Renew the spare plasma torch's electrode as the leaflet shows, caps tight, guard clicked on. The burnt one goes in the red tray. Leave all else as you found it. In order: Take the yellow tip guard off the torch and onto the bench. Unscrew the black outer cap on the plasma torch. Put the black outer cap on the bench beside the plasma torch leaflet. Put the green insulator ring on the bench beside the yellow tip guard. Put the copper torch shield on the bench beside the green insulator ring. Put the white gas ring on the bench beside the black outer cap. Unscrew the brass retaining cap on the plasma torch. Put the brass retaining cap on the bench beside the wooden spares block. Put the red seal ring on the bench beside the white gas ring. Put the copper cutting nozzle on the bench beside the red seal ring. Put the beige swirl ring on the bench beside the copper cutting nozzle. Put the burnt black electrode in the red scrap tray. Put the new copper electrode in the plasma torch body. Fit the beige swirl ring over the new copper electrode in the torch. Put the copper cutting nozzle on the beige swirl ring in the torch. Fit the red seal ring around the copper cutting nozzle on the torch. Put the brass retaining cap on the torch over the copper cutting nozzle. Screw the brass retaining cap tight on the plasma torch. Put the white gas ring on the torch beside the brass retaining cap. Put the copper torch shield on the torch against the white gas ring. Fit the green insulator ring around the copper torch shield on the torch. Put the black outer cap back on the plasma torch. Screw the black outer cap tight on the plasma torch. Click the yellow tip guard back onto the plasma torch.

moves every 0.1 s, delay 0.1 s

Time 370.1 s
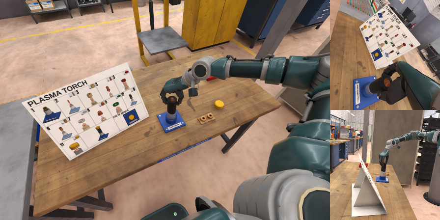C553 R508626357500600500407500538037t515520624i524572625m507572626r490542556l478542551e597549309 E476553

R500500499500532500500
R500500499500534500500
R500500499501537500500
R500500499501540500500
R500500499500546500500e480503518
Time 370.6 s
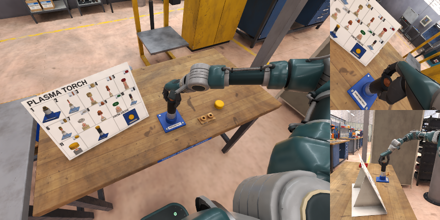C553 R508625357500600500445500584037t515520624i524572625m507572626r490542556l478542551e596552310 E476553

R500500499500551500500
R499499499500553500500e462500529
R499499499500554500500
R500499499500554499500
R500499499500552499500e457506523
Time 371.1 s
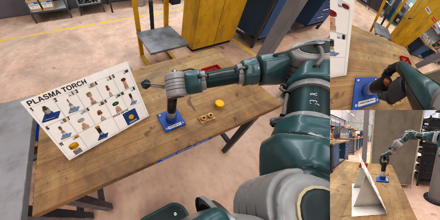C553 R508625357499600500523500597037t515520624i524572625m507572626r490542556l478542551e582552321 E476553

R500499498500535499500
hold
R500499498500503500500
hold
hold
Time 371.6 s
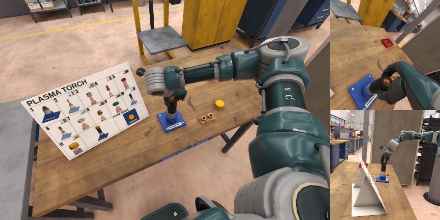C553 R508625357500600501567500574037t515520624i524572625m507572626r490542556l478542551e570553327 E476553

Rt501517496i499491498m499491497
R500499499500498500500t500507499i500497499m500496499
R500499498500496500500t500499500i500501500m500501500
R500499498500492500500t500499500
R499500499500479499500t499499500i500502500m500502500
R499500499500466500500t499498500i500502500m500502500e528495486
